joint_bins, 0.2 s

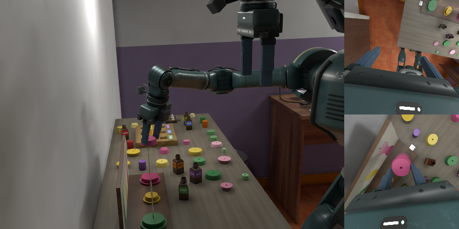R joints 83 26 -72 72 64 -100 -99, 602 -197 170, 20 -17 -97, -64 -77 1, 48. L joints 144 42 -108 91 -50 109 -131, 395 223 435, 0 0 -100, 0 -100 0, 110. Torso joints 366. Base. Camera 612 898 554, -7 -96 -27, -100 9 -4

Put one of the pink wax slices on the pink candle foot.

126 129 128 128 127 130 127 110 128 128 128 128 128 128 128 255 128 128 128 128
